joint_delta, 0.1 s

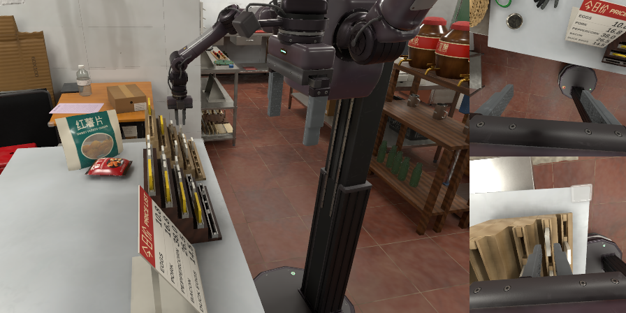R joints 75 76 -117 65 -50 12 1, 371 -606 137, 0 0 -100, -99 11 0, 19. L joints -3 138 0 101 -75 46 109, 405 451 547, 0 0 -100, 0 -100 0, 110. Torso joints 936. Base. Camera 664 895 743, -31 -83 -46, -94 34 3

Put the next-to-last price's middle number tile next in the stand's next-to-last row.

R476483498481523510507500 L499500500500500500500500 B500500500
